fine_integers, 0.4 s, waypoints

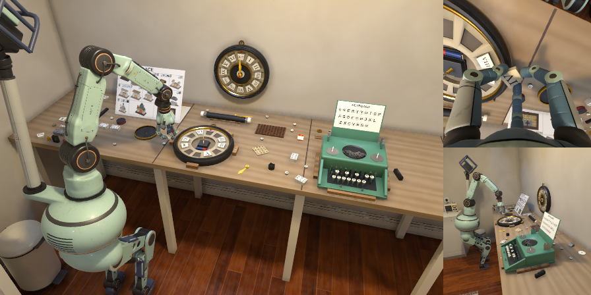R 369 -190 876, 3 1 -100, 23 97 2, 29, tips 0 -26 147, 13 7 144, -23 14 147. Base. Camera -909 -845 1858, 77 22 -60, 27 -96 -2
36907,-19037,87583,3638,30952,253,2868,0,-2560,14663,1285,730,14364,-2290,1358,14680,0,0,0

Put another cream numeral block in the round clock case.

38374,-30905,88167,14119,27839,532,1326,0,-1841,14396,1273,747,14317,-1726,470,14367,10,13,0
